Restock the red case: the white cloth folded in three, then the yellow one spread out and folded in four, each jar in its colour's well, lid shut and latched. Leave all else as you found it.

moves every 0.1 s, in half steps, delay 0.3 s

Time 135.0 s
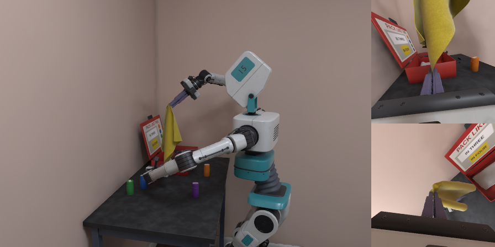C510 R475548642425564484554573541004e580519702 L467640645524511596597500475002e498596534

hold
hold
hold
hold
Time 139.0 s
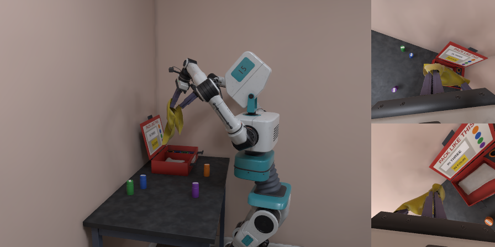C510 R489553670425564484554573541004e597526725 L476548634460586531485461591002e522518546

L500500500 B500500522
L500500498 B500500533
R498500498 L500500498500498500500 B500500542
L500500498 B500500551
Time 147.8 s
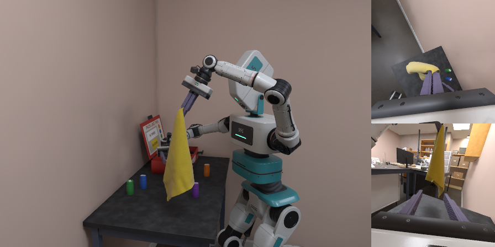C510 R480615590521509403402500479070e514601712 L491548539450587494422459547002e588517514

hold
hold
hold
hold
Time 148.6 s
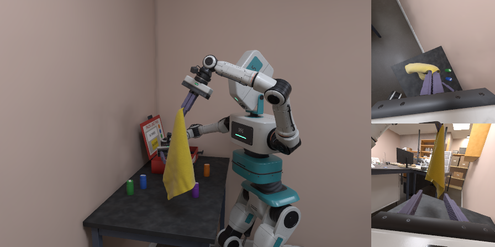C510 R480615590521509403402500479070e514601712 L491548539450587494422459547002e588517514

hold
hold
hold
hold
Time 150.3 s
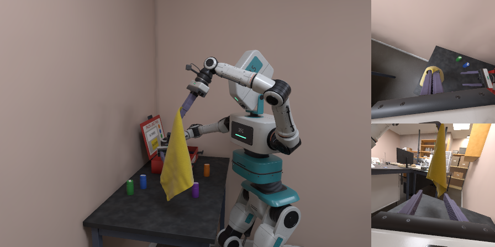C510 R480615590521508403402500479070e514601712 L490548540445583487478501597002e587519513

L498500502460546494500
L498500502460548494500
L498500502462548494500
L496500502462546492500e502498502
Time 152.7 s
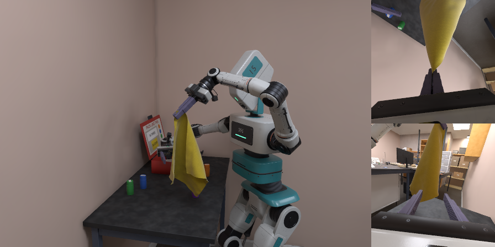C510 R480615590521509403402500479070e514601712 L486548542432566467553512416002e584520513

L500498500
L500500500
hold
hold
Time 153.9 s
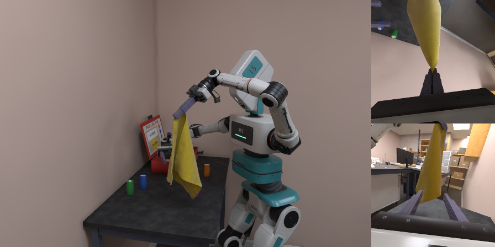C510 R480615590521509403402500479070e514601712 L485548542431564466544500410002e584520513

hold
hold
hold
hold
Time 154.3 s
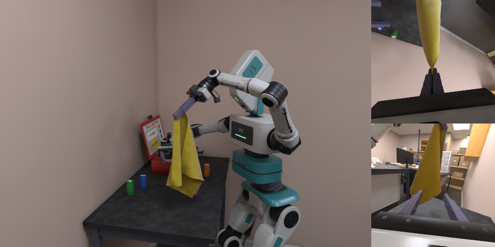C510 R480615590521509403402500479070e514601712 L485548542431564466544500410002e584520513

hold
hold
hold
hold
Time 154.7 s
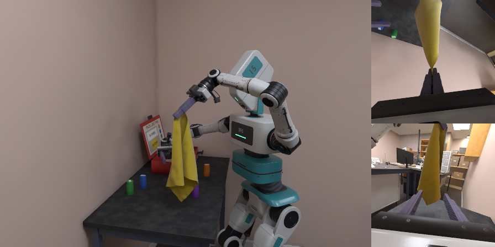C510 R480615590521509403402500479070e514601712 L485548542431564466544500410002e584520513

hold
hold
hold
hold
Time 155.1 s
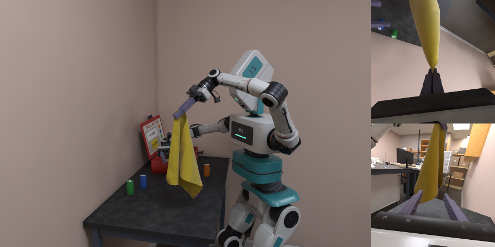C510 R480615590521509403402500479070e514601712 L485548542431564466544500410002e584520513

hold
hold
hold
hold
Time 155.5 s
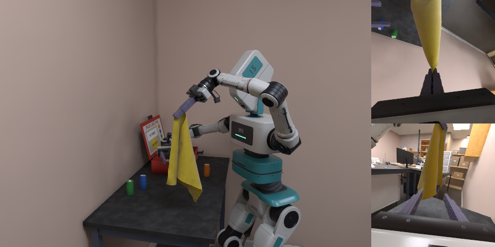C510 R480615590521509403402500479070e514601712 L485548542431564466544500410002e584520513

hold
hold
hold
hold
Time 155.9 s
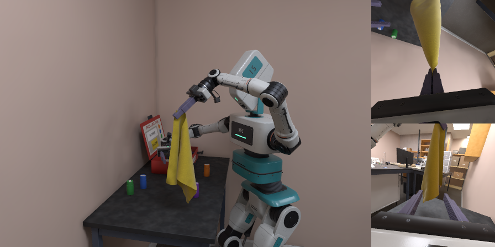C510 R480615590521509403402500479070e514601712 L485548542431564466544500410002e584520513

hold
hold
hold
hold
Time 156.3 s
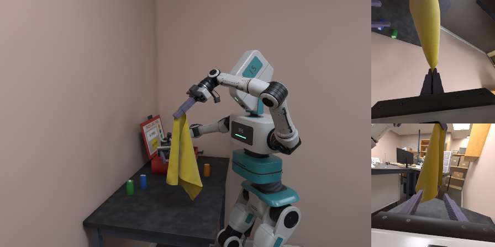C510 R480615590521509403402500479070e514601712 L485548542431564466544500410002e584520513

hold
hold
hold
hold
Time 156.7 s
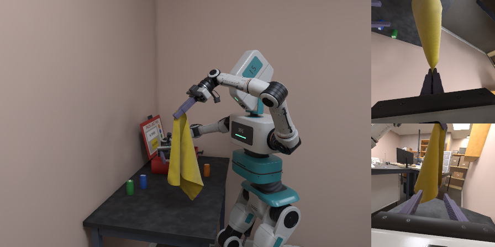C510 R480615590521509403402500479070e514601712 L485548542431564466544500410002e584520513

hold
hold
hold
hold
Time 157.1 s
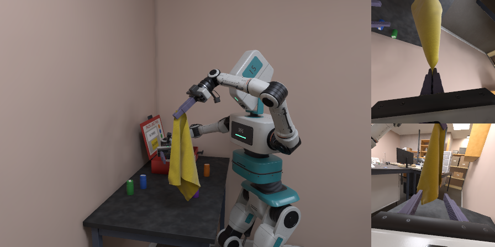C510 R480615590521509403402500479070e514601712 L485548542431564466544500410002e584520513

hold
hold
hold
hold
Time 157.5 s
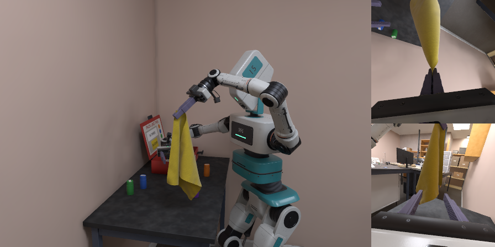C510 R480615590521509403402500479070e514601712 L485548542431564466544500410002e584520513

hold
hold
hold
hold
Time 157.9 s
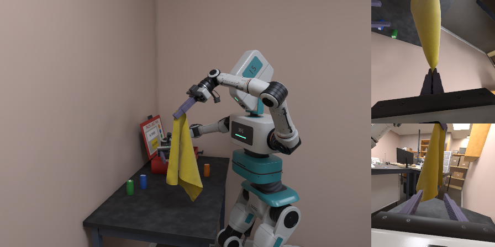C510 R480615590521509403402500479070e514601712 L485548542431564466544500410002e584520513

hold
hold
hold
hold
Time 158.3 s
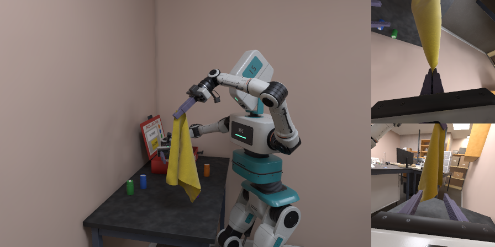C510 R480615590521509403402500479070e514601712 L485548542431564466544500410002e584520513

hold
hold
hold
hold
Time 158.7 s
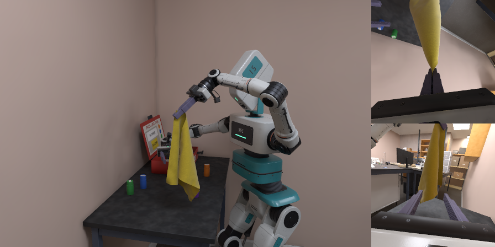C510 R480615590521509403402500479070e514601712 L485548542431564466544500410002e584520513

hold
hold
hold
hold
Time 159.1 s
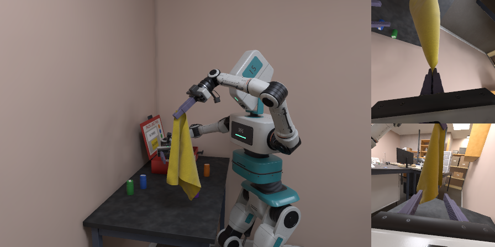C510 R480615590521509403402500479070e514601712 L485548542431564466544500410002e584520513

hold
hold
hold
hold
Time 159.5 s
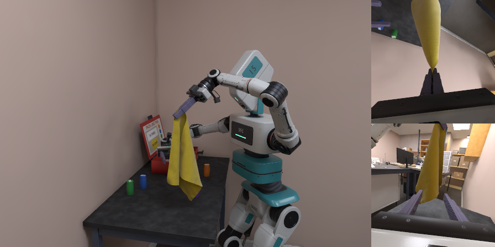C510 R480615590521509403402500479070e514601712 L485548542431564466544500410002e584520513

hold
hold
hold
hold
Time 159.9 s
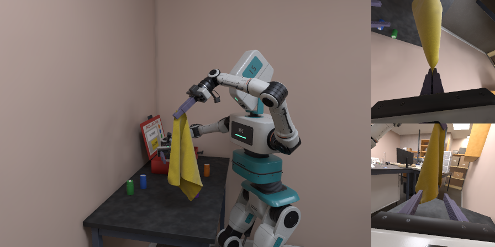C510 R480615590521509403402500479070e514601712 L485548542431564466544500410002e584520513

hold
hold
hold
hold
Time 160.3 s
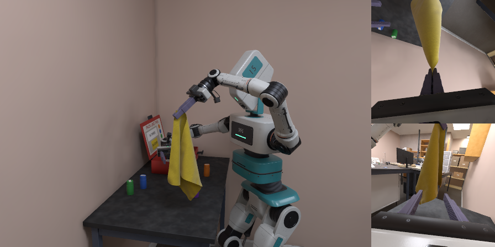C510 R480615590521509403402500479070e514601712 L485548542431564466544500410002e584520513

hold
hold
hold
hold
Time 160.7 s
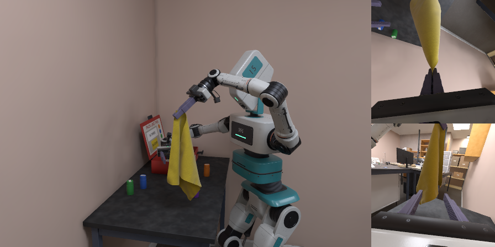C510 R480615590521509403402500479070e514601712 L485548542431564466544500410002e584520513

hold
hold
hold
hold
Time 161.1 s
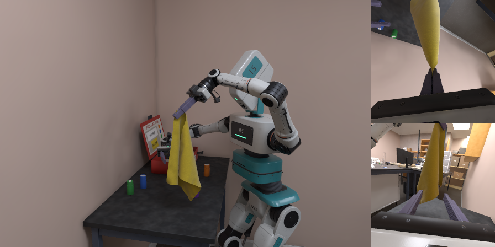C510 R480615590521509403402500479070e514601712 L485548542431564466544500410002e584520513

hold
hold
hold
hold
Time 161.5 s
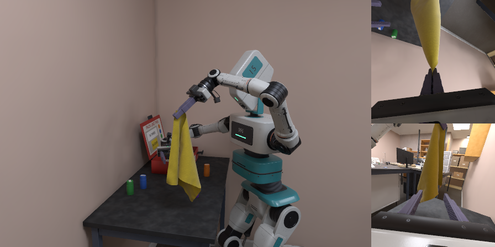C510 R480615590521509403402500479070e514601712 L485548542431564466544500410002e584520513

hold
R496500488502496502497
R490498470502494502493
R480494446504490502500
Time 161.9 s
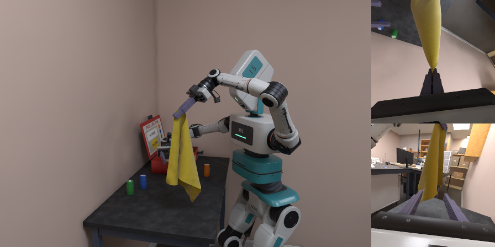C510 R480615590521509403402500479070e514601712 L485548542431564466544500410002e584520513

R473494430508488502494
R469492416510486504500 L500500500500502498500
R467492412508484504495
R469492414508486502500 L500500500500500500500
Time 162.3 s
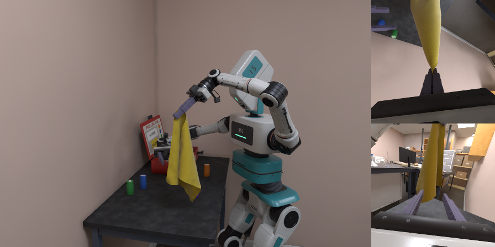C510 R476615579528512405404500471059e506602700 L485548542431564466544500410002e584520513

R471494422508488502500
R477494442506490504500
R484496462504494502500
R492498482
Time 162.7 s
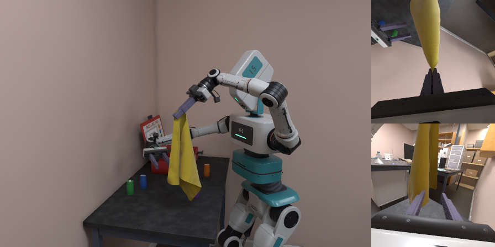C510 R469613561539518410408500460054e496599674 L485548542431565466544500410002e584520513

R498500496502502502497
R498500502502502502497
hold
R500502500
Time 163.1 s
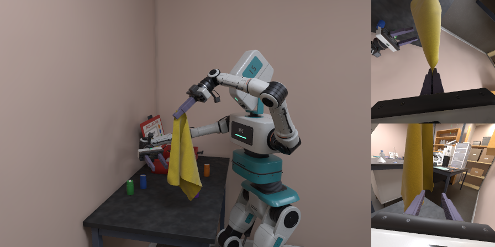C510 R467612556542521412410500457054e495597666 L485548542431564466544500410002e584520513

hold
hold
hold
hold
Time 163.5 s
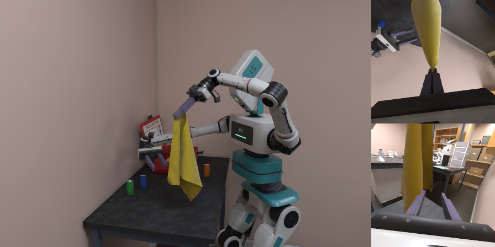C510 R467612556541521411409500458051e495597666 L485548542431565466544500410002e584520513

hold
hold
hold
hold
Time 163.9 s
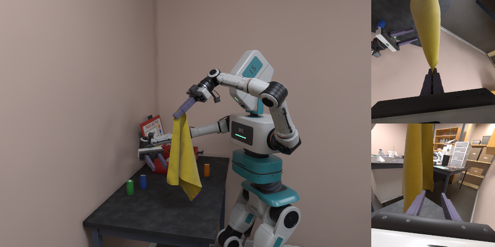C510 R467612556541521411409500458051e495597666 L485548542431565466544500410002e584520513

hold
hold
hold
R504498490
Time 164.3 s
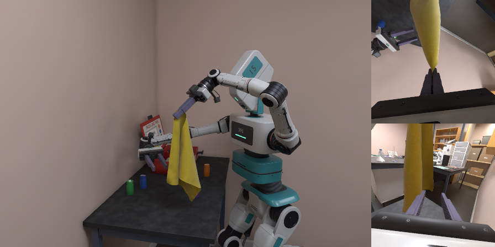C510 R467612556541521411409500458051e495597666 L485548542431565466544500410002e584520513

R508498478498500500497
R516500462e500498480
R520506452e500496474
R524508448e502502470
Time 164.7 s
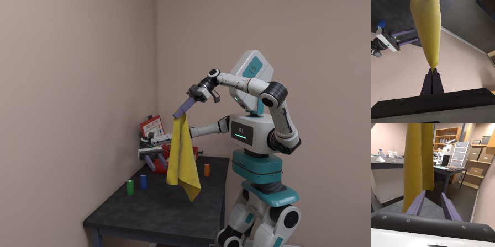C510 R468612553542521411410500457051e495597664 L485548542431565466544500410002e584520513

R524512448
R522512448
R522510454
R518508466
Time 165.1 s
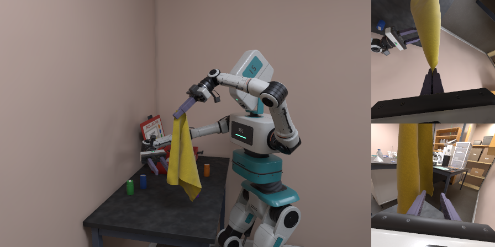C510 R473614542542520411410499457048e495597658 L485548542431564466544500410002e584520513

R512506478
R504504490
hold
R500500500
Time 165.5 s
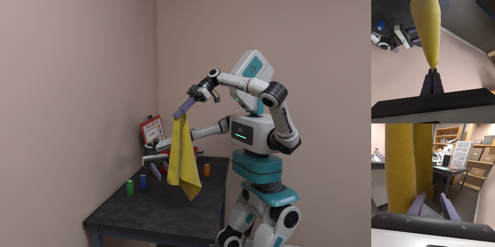C510 R477616534541520411409499458048e496598652 L485548542431565466544500410002e584520513

R500498500500500500460
R500498500500500500460
R500500500500500500460
hold
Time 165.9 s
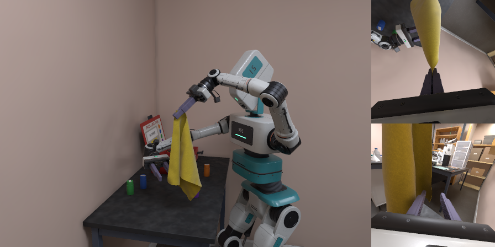C510 R477616534541521411409499458048e496599652 L485548542431565466544500410002e584520513

R500500500
R500500500500500500467
hold
hold
hold
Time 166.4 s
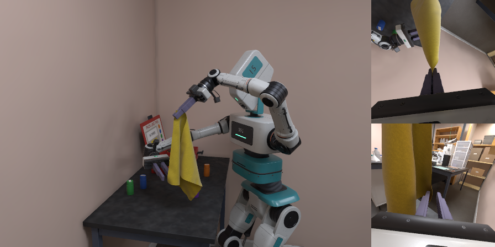C510 R477616534541521411409500458003e497599652 L485548542431565466544500410002e584520513

hold
hold
hold
hold
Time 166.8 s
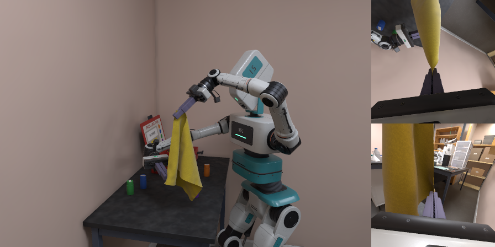C510 R477616534541521411409499458002e496599652 L485548542431565466544500410002e584520513

hold
hold
hold
hold
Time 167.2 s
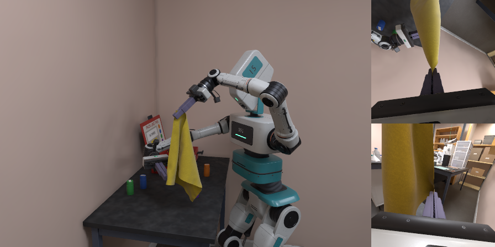C510 R477616534541521411409499458002e496599652 L485548542431565466544500410002e584520513

hold
hold
hold
hold
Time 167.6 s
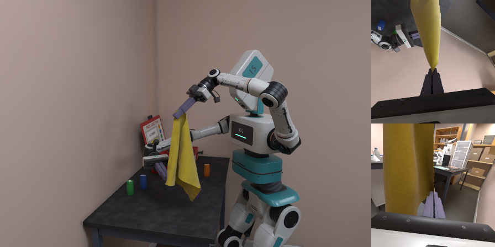C510 R477616534541521411409499458002e496599652 L485548542431565466544500410002e584520513

hold
hold
hold
hold
